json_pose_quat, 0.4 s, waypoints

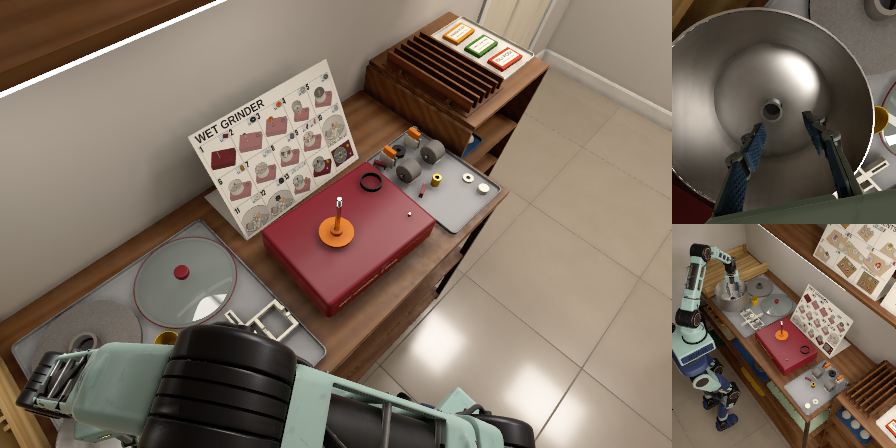R 460 312 95, -1 -1 -100, 88 -47 0, 60. Base. Camera 160 159 926, 36 -40 -84, -70 -72 4
{"arm": {"position": [0.460, 0.312, 0.095], "rotation": [0.003, 0.857, 0.515, -0.009], "gripper": 0.060}, "base": [0.000, 0.000, 0.000]}

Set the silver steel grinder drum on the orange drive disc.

{"arm": {"position": [0.462, 0.325, 0.074], "rotation": [0.001, 0.857, 0.515, -0.003]}}
